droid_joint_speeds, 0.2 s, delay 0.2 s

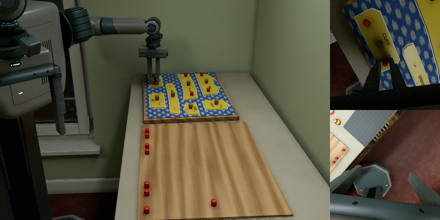R joints 109 60 -80 126 -66 105 -87, 433 -302 331, 0 0 -100, -38 -93 0, 128. L joints 106 138 -105 112 77 -91 84, 78 721 48, 0 0 -100, 95 32 0, 22. Torso joints 648. Base. Camera 982 -707 677, -46 78 -42, 86 50 -2

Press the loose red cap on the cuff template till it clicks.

[0.00, 0.00, 0.00, 0.00, 0.00, 0.00, 0.00, 0.00, 0.00, 0.00, 0.01, 0.00, 0.01, 0.00, 0.00, 0.83, 0.000, 0.000, 0.000, 0.00]
